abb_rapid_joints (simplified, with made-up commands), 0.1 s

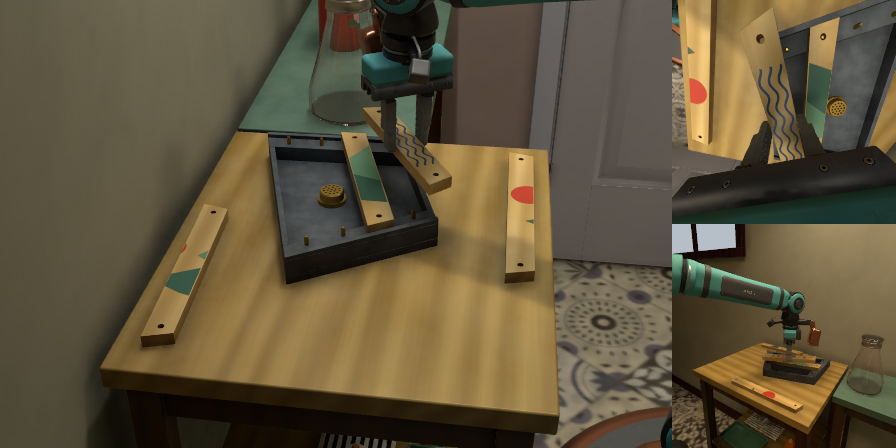R joints 0 -11 113 0 78 39, 536 -1 104, 0 0 -100, 63 77 0, 35. Camera 24 991 679, 45 -71 -54, -85 -52 -2
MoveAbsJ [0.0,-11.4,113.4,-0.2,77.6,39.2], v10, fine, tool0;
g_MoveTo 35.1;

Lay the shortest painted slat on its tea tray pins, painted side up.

MoveAbsJ [0.0,-10.6,113.9,-0.2,76.4,49.2], v50, fine, tool0;
g_MoveTo 25.3;
